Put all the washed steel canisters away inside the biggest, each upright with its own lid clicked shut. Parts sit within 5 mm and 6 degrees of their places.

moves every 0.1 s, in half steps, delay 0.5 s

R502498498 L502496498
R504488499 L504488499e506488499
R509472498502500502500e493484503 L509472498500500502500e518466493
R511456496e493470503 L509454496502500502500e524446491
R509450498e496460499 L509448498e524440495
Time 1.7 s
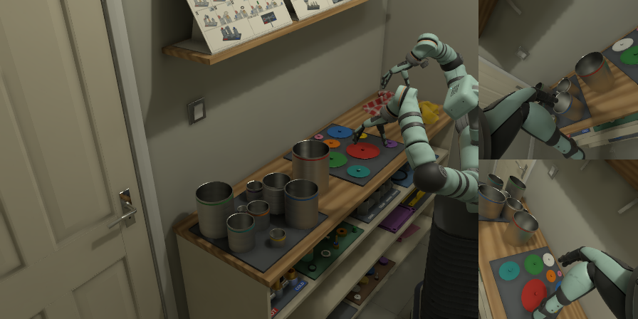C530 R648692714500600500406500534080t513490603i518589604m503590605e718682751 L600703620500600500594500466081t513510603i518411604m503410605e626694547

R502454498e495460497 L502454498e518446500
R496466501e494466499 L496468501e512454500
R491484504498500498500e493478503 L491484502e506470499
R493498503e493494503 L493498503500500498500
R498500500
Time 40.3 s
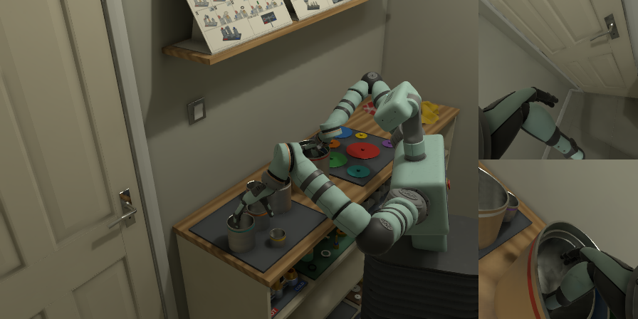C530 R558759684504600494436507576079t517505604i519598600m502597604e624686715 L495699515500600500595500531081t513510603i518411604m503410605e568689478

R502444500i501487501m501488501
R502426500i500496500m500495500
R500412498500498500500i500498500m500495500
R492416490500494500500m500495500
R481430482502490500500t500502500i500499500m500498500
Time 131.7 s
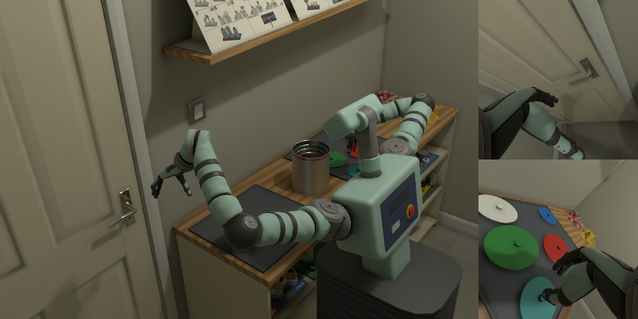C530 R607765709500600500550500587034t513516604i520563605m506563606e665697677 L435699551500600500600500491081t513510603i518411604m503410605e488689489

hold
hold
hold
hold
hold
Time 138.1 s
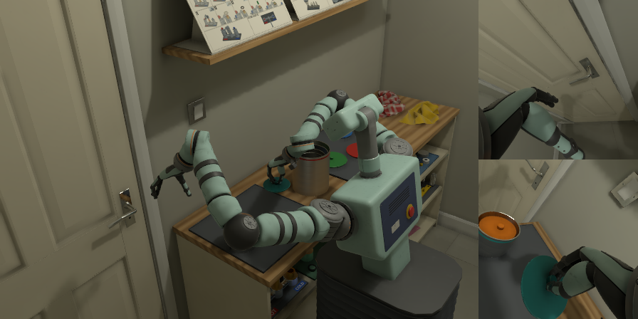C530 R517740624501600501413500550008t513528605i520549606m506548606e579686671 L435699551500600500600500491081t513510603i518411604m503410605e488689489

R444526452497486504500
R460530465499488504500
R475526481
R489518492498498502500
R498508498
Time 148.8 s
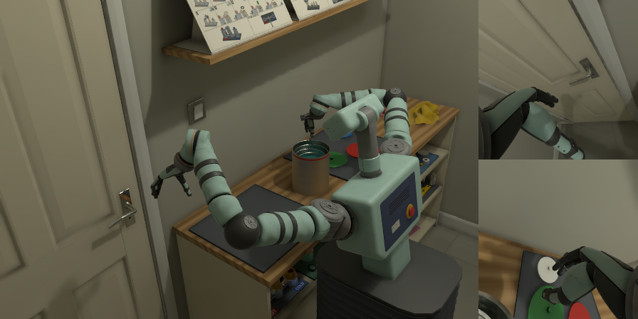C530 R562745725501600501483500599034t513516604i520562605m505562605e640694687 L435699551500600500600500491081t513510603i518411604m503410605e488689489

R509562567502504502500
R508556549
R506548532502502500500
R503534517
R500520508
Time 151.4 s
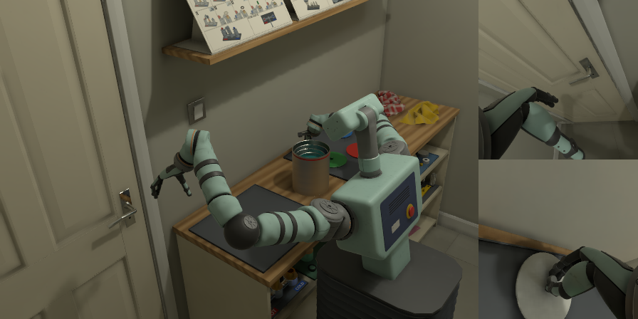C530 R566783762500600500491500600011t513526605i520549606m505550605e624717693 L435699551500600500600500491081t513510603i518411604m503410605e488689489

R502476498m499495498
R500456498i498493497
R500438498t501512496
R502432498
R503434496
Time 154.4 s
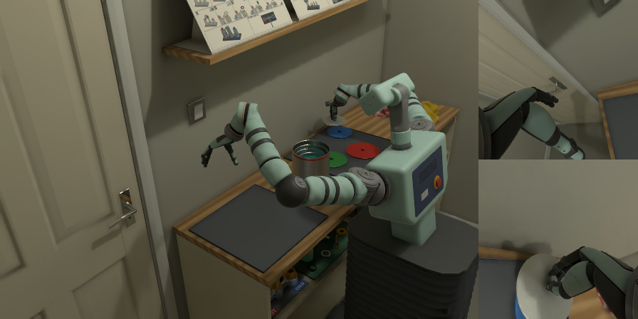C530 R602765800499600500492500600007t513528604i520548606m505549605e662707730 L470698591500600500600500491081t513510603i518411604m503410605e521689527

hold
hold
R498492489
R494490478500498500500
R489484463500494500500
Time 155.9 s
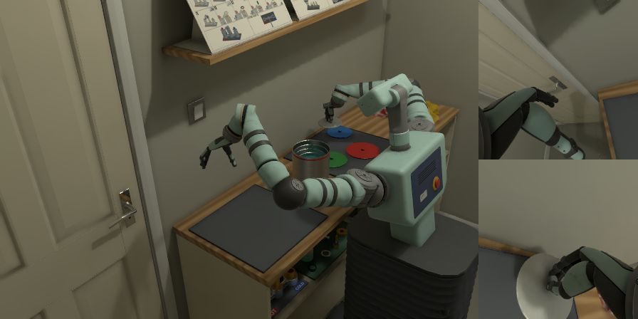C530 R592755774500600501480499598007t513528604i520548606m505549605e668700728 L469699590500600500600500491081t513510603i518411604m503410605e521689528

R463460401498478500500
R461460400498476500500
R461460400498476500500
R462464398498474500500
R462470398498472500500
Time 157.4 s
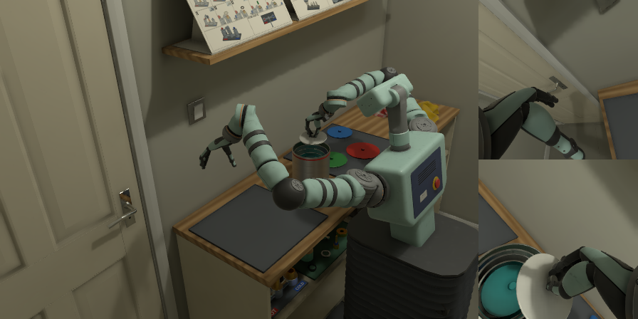C530 R561731695501600501424500565007t513528604i521548606m505549605e641684721 L469699590500600500600500491081t513510603i518411604m503410605e521689528

hold
hold
hold
hold
R504498503 L504496501
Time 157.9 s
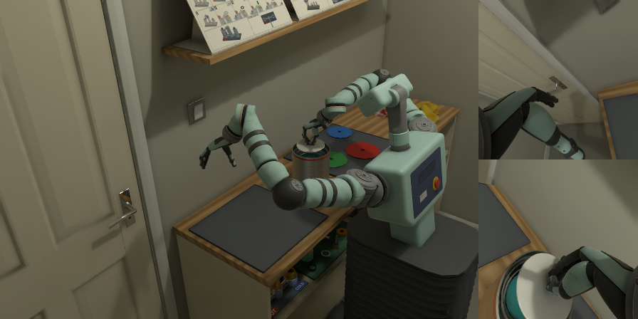C530 R557735685500600500418500558007t512528604i521547605m505549605e634685720 L469699590500600500600500490081t513510603i518411604m503410605e521689528

R505498503
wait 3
R504502501498500502500
R504510503497500504500
R504514503497500505500
R504518503
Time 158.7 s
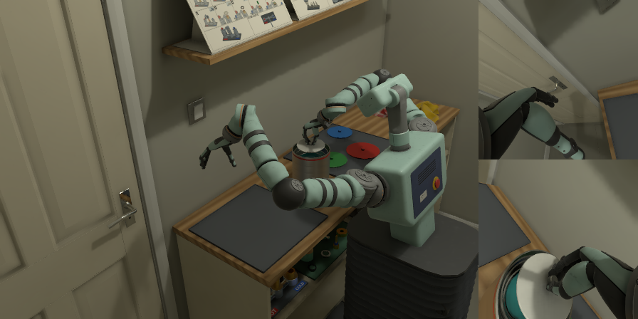C530 R557735686500600500418500557007t512528604i521547605m505549605e635686720 L469699590500600500600500490081t513510603i518411604m503410605e521689528

R504526501
R504534499
R502538500
R504536501t503515495
R506528499
R506520499
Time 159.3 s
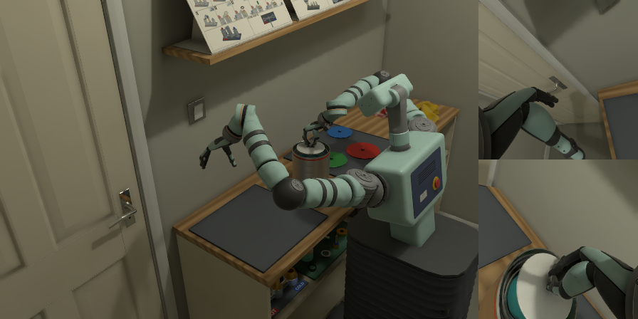C530 R557738686497600498418499557007t512528604i521547605m505549605e635688722 L469699590500600500600500490081t513510603i518411604m503410605e521689528

R504518501
R504518501
R504514501
R504518501
hold
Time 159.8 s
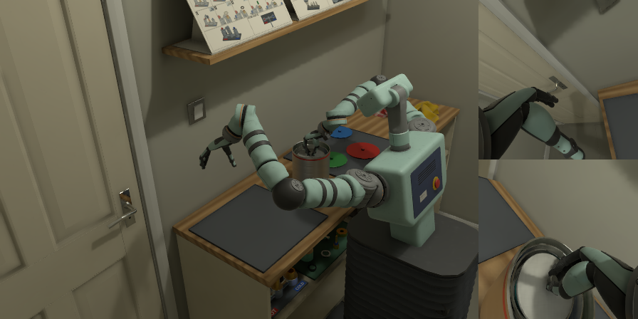C530 R558749686497600498418499558007t513528604i521547605m505549605e634693723 L469699590500600500600500491081t513510603i518411604m503410605e521689528

Rt501514495i497492497
R502518502
hold
R504516503
R504512503
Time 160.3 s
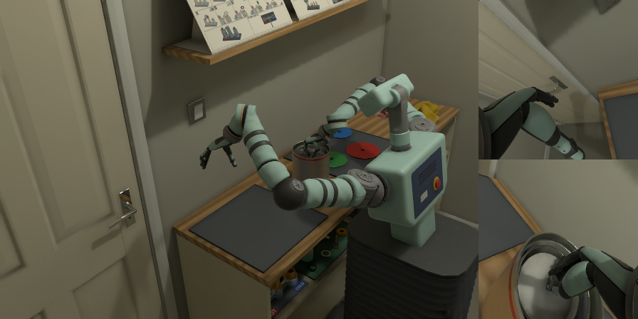C530 R558752686497600498418498557007t513529604i521548605m505549605e633695723 L469699590500600500600500490081t513510603i518411604m503410605e521689528

R504508503
R504504503
R504498503
R504494501
R504490501
hold
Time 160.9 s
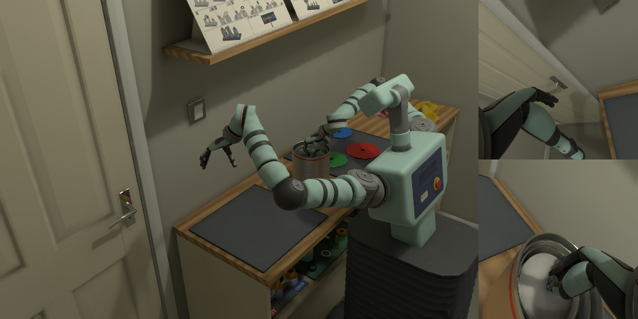C530 R558752686497600498418498557007t512529604i520548605m505549605e633695723 L469699590500600500600500490081t513510603i518411604m503410605e521689528

hold
hold
Rt501508498i499496499m500497499
R502488498t500499500i500499500m500499500
R502482500i500501500m500501500
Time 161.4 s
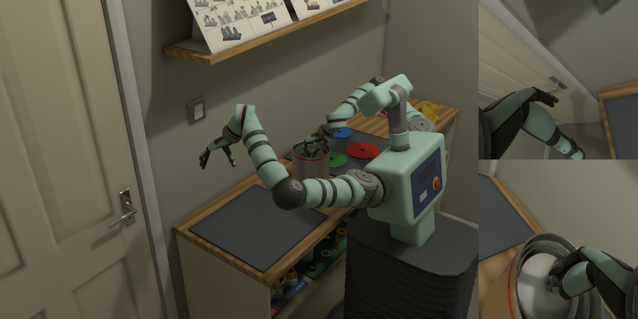C530 R558751686497600498418499557007t512528604i520548606m505549605e634695723 L469699591500600500600500491081t513510603i518411604m503410605e521689528

R504472501t500498500i500501500m500502500
R504460501t500496500i500506500m500504500
R504444503t500491500i500511500m500510500
R506432509500504500500t500490500i500513499m500511500
R512432519500506500500m501509500
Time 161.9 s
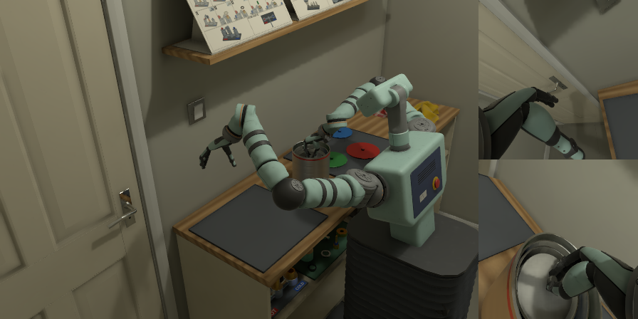C530 R558751686497600498418499557009t512528604i520549606m505550605e634694723 L469699590500600500600500490081t513510603i518411604m503410605e521689528

R523452539500512500500
R532480562500520500500i500502500
R539506579500524500500
R543522590500526498500
R544530593502528498500
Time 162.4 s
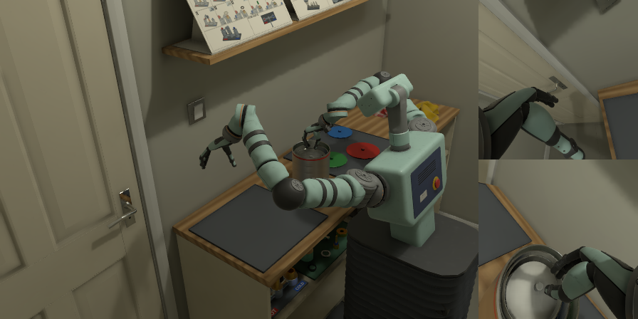C530 R558738687497600498419499558024t512521604i520557606m505558605e637688722 L469699590500600500600500490081t513510603i518411604m503410605e521689528

R545534591502528498500
R545532591502526500500
R544532593500526500500
R545534591500526498500
R545534591502526498500
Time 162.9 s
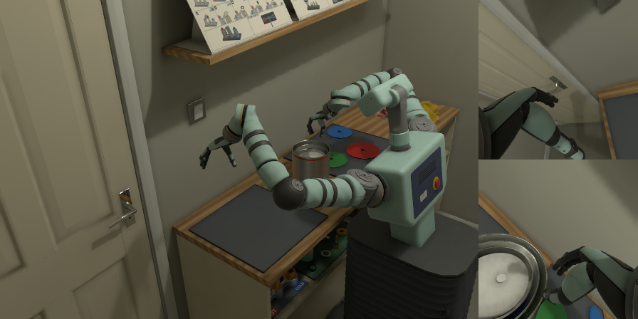C530 R566735705497600498431499572033t512516604i520563605m506562605e651687724 L469699591500600500600500490081t513510603i518411604m503410605e521689528

R542532592502524498500
R544534593500524498500
R545532591502522500500
R543532590502520500500
R543532590502520500500
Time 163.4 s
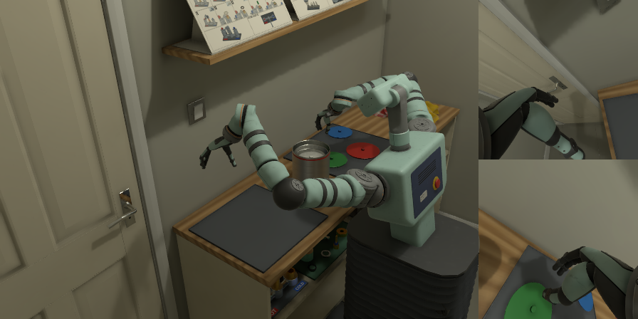C530 R578745731498600499451500587034t512516604i520563605m506562605e664693726 L469699590500600500600500490081t513510603i518411604m503410605e521689528

R543532590502520500500
R543532590500518498500
R543534590500518498500
R543534590502516500500
R541532590502514500500
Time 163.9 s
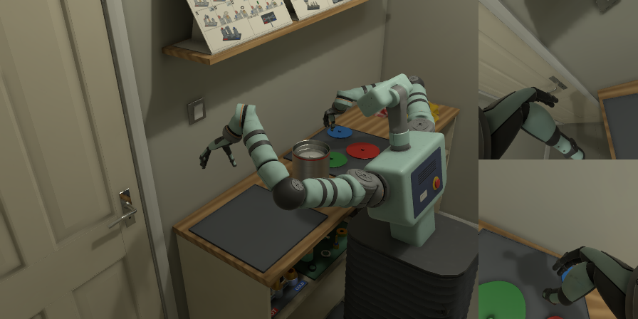C530 R590755757499600500472500596034t512516604i520563605m506562605e671698727 L469699591500600500600500490081t513510603i518411604m503410605e521689528

R540532586502514500500
R537534579502514500500
R528538561502510500500
R518538542502506498500
R509528524
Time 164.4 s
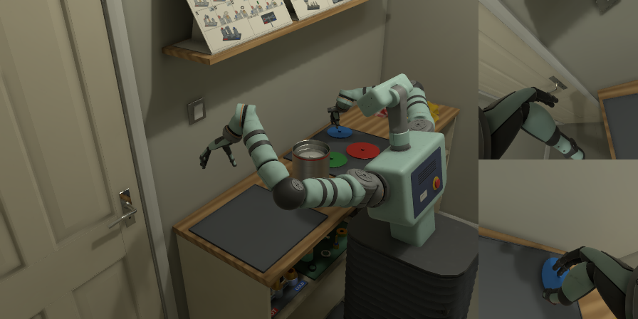C530 R600764780500600499488501599034t512516604i520563605m506562605e671704728 L469699591500600500600500490081t513510603i518411604m503410605e521689528

R504518509
hold
R500498500
hold
hold
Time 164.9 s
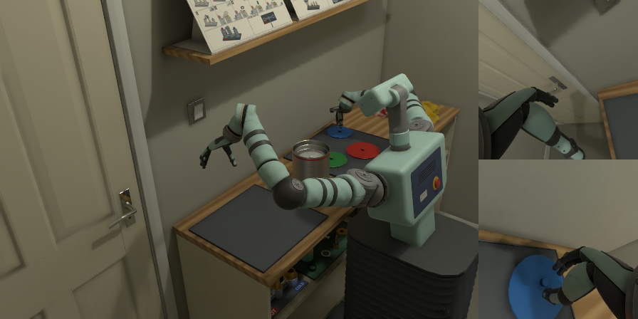C530 R610774801500600499499501600034t512516604i520563605m506562605e665712730 L469699591500600500600500490081t513510603i518411604m503410605e521689528

hold
hold
R501496496
R499496494
hold
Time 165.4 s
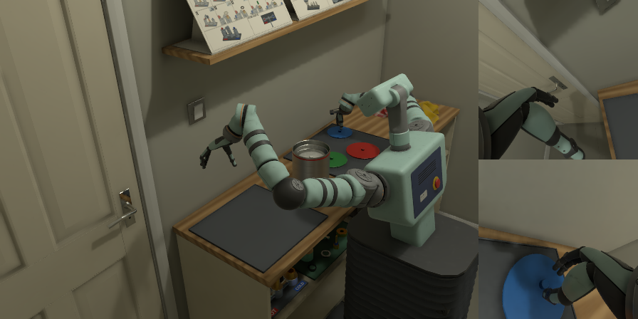C530 R611778804501600500500500600034t512516604i520563605m506562605e664714730 L469699591500600500600500490081t513510603i518411604m503410605e521689528

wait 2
R500502498t500505500i500496500m500495500
R501506496500500502500
R501512496t500505500i500495500m500495500
R501518496t500504500i500496500m500495500
R500516498t500504500i500496500m500495500
R500510498i500496500m500495500
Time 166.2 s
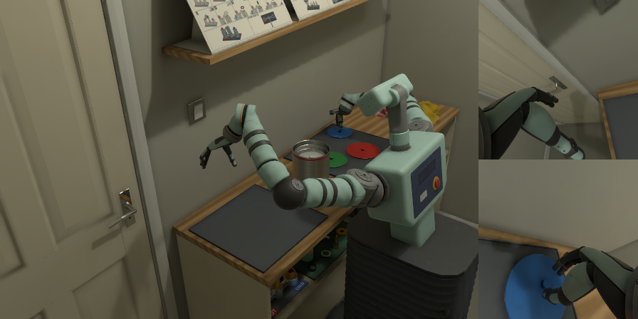C530 R611778804501600500500500600034t512516604i520563605m506562605e664714730 L469699591500600500600500490081t513510603i518411604m503410605e521689528

Rt500504500i500496500m500495500
Rt500504500i500495500m500495500
R502496498t500504500i500495500m500495500
Rt500504500i500495500m500499500
Rt500499500i500495500
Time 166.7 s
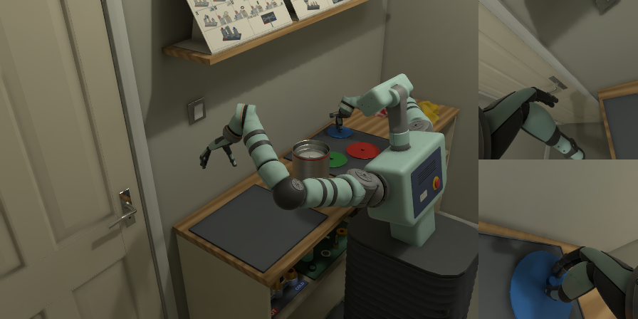C530 R610782803500600500500500600021t512523604i520557605m506555605e663716730 L469699591500600500600500490081t513510603i518411604m503410605e521689528

Ri500495500
Rt500502499i500498500m500498499
Rt501509498i499498499m499496498
Rt501514496i499497498m499494497
hold
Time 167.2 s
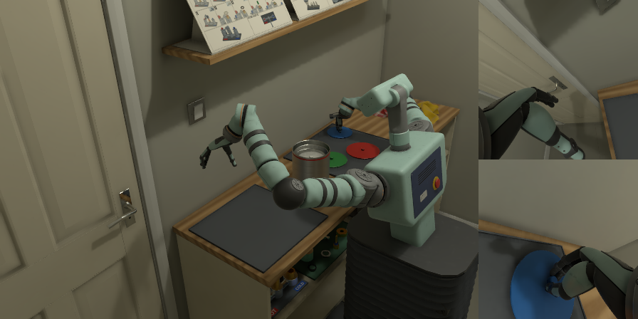C530 R610783803500600500500500600012t513526605i520551605m506550606e663717730 L469699591500600500600500490081t513510603i518411604m503410605e521689528

R502488498i499495498
R503476496m500494498
R499458494
R496440489
R490428471500496500500
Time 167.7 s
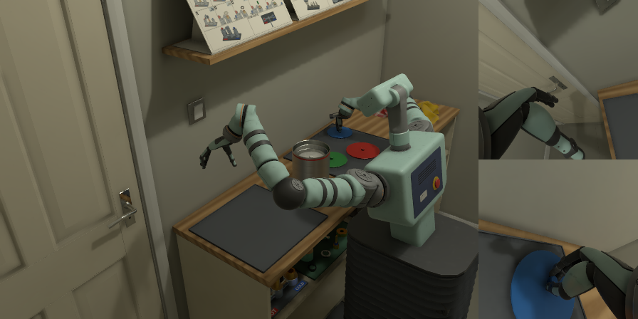C530 R610783803500600500500500600008t513528604i520548605m505550605e663717730 L469699591500600500600500490081t513510603i518411604m503410605e521689528

R479426451500494500500t501512496i499494498m500493497
R471436431500490500500t501514496m500492497
R462448415498486500500i498493497m500492496
R460454408498486500500t501514495
R458456406498486500500e504472493
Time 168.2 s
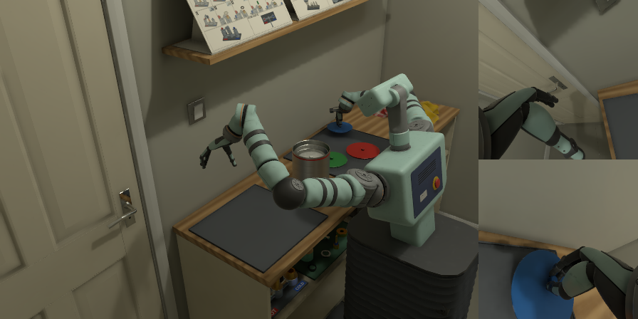C530 R610773801500600500499500600008t513528604i520548605m505550605e665712730 L469699591500600500600500491081t513510603i518411604m503410605e521689528

R456458405498482500500e497470493
R458458408498482500500e497478495
R458458406498482500500e488482498
R458460406498480500500
R458458406498480500500
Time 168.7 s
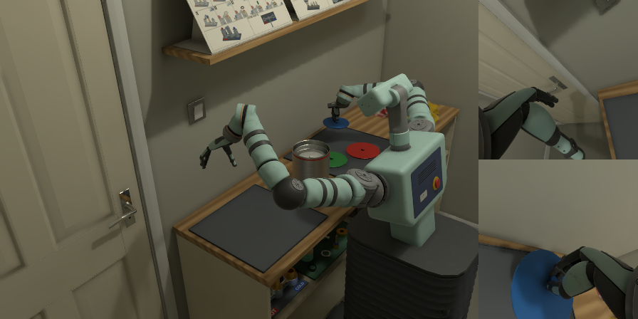C530 R600758780499600501488499599008t513528604i520548605m506550605e672702728 L469699591500600500600500491081t513510603i518411604m503410605e521689528

R458458406498478500500
R456458405500476500500
R456458405500476500500
R458460406498476500500
R458462406498476500500
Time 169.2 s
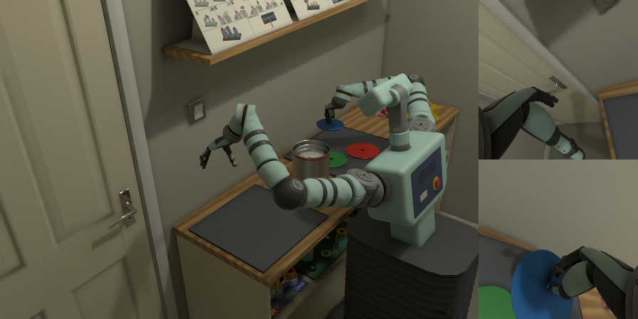C530 R588747755500600500471499596008t513528604i520548605m506550605e671696726 L469699591500600500600500491081t513510603i518411604m503410605e521689528

R456466403498474500500
R456474403498472500500
R457480401500470502500
R457484401500470502500t500514495i499494498
R456488403498472500500
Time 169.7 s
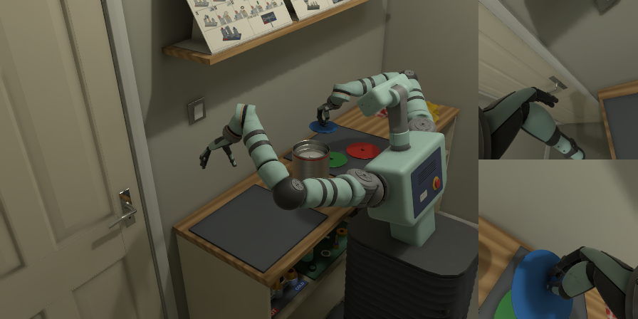C530 R576737729500600501451499587008t513528604i520548605m506550605e663690725 L469699591500600500600500491081t513510603i518411604m503410605e521689528

R459492410498474500500
R468502426500478502500
R477514444500482502500
R486518467498488500500
R495514483498494500500
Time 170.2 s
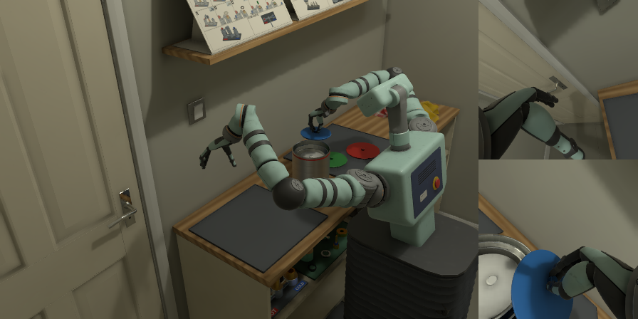C530 R565731705500600501431499573008t513528604i520548605m506550605e648685723 L469699591500600500600500491081t513510603i518411604m503410605e521689528

R501506494
hold
R502498498500500502500
hold
R504496501
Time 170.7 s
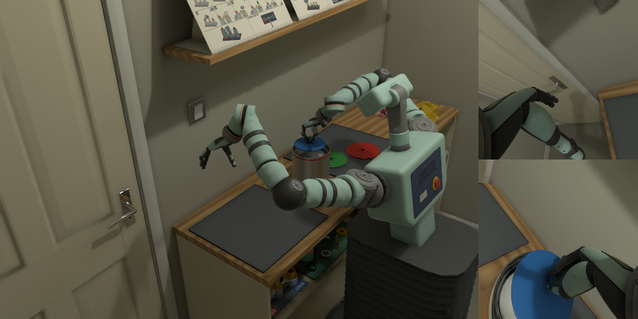C530 R556734686500600500419500558008t513528604i520548605m506550605e634685720 L469699590500600500600500491081t513510603i518411604m503410605e521689528

hold
R504498501
R506502499502500500500
R509506498506500499500
R507512495506500499500
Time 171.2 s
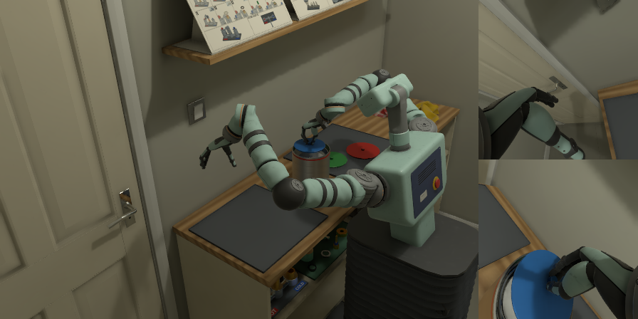C530 R556735686499600500418499558008t513528604i520548605m506550605e634686720 L469699590500600500600500490081t513510603i518411604m503410605e521689528

R507518497504500501500
R504528499502500500500
R504532501
R502528500
R500524500
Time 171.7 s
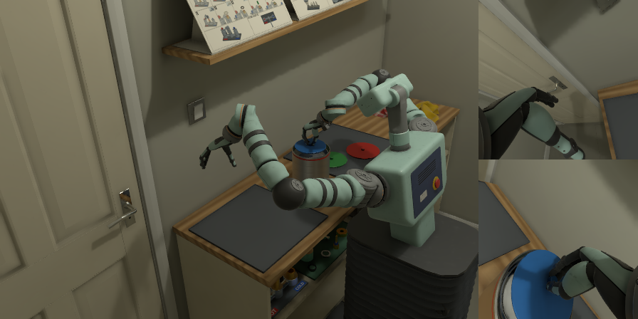C530 R557736686500600503418498558008t513528604i520548605m506550605e634686720 L469699590500600500600500490081t513510603i518411604m503410605e521689528

R500522500
R502518500
R502514500
R504516501
R504518501
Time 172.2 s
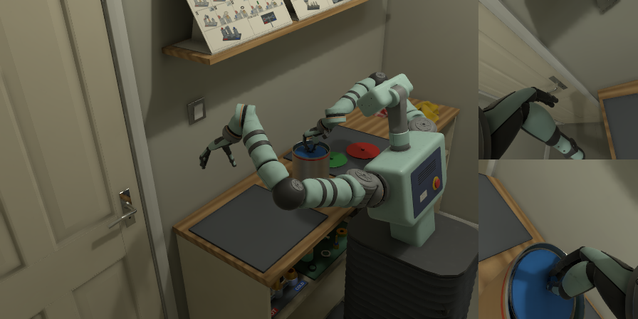C530 R557744685500600504418497558008t513528604i520548605m506550605e631689720 L469699591500600500600500490081t513510603i518411604m503410605e521689528

hold
hold
R502512502
R502508502
R502502502
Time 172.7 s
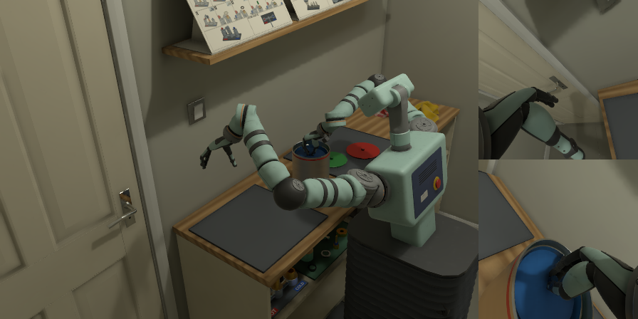C530 R557748685499600504418497558007t512529604i520548605m506551605e630691721 L469699590500600500600500490081t513510603i518411604m503410605e521689528

R502496500
R502492500
R504490501t502515495m499492497
R504490501
hold
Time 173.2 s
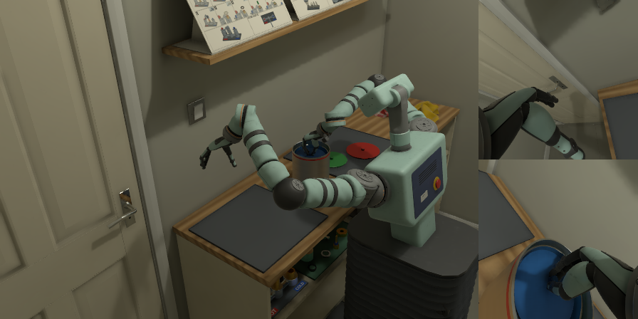C530 R557747685500600504418498558007t512529604i520548605m506550605e630691721 L469699590500600500600500490081t513510603i518411604m503410605e521689528

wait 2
R502490498t500507498i499497499m500496498
R502488498t500499500i500499500m500499500
R504482499i500501500m500501500
R504474499t500499500i500502500m500502500
R504462501500502500500t500495500i500507500m500506500
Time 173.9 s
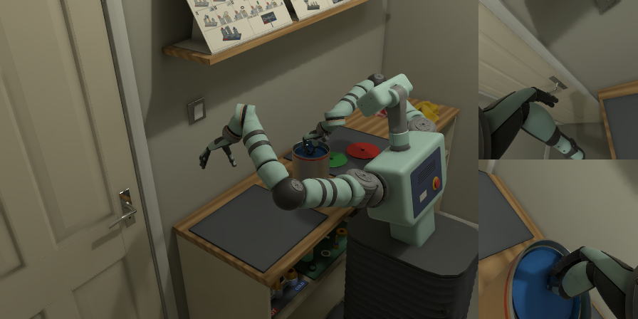C530 R557747686500600504418498558007t513529604i520548605m505550606e631690721 L469699590500600500600500491081t513510603i518411604m503410605e521689528

R507450507500504500500t500489500i500512500m500510499
R513446517500512500500t500489500i500513500m500511499
R519450526500522500500m500508500
R526468534498530500500
R530488541498534500500
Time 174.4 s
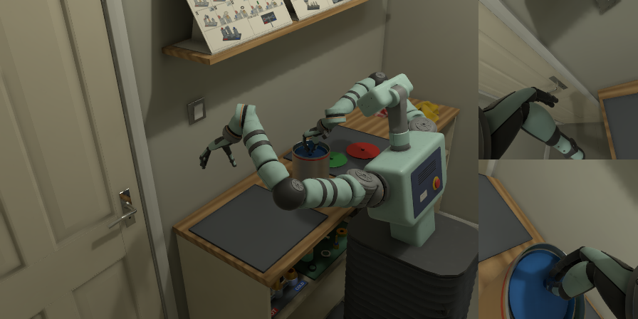C530 R557743685500600504418497558010t513528604i520549605m505551606e631688720 L469699590500600500600500491081t513510603i518411604m503410605e521689528

R533502548500534500500
R536510552500536500500
R539520557500536500500
R542530564500534500500
R546546566498528500500
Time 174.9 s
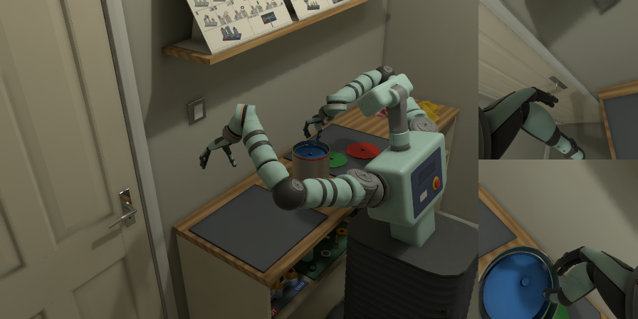C530 R560732691500600503428498570033t513517604i520562605m505563605e637682719 L469699590500600500600500490081t513510603i518411604m503410605e521689528

R546560566498522500500
R544568564500514500500
R543574560500506502500
R541576557500500502500
R539576557500496500500
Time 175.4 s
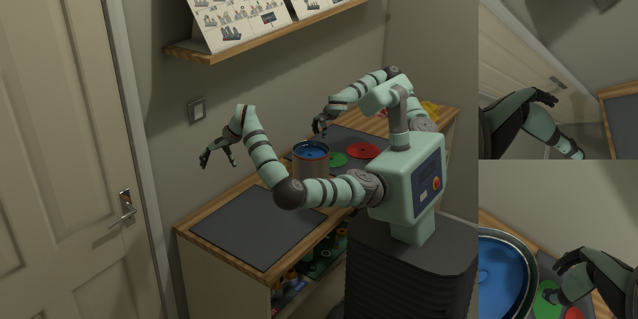C530 R570737706501600502456498590034t513516604i520563605m505563605e645683721 L469699590500600500600500490081t513510603i518411604m503410605e521689528

R536574554500492502500
R533570548500490502500
R525562536500492500500
R518552524502494500500
R510534512502496502500
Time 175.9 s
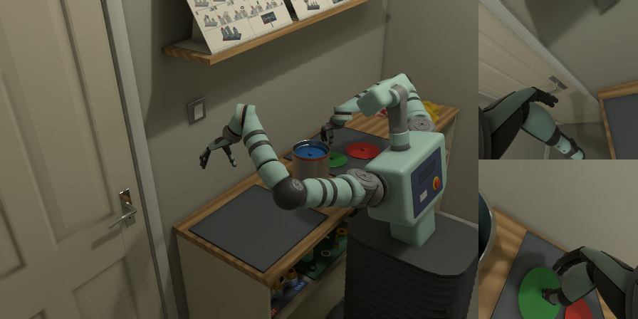C530 R582759725500600500465500594034t513516604i520563605m505563605e658694727 L469699591500600500600500490081t513510603i518411604m503410605e521689528

R505520505500498502500
R504508501
hold
hold
hold
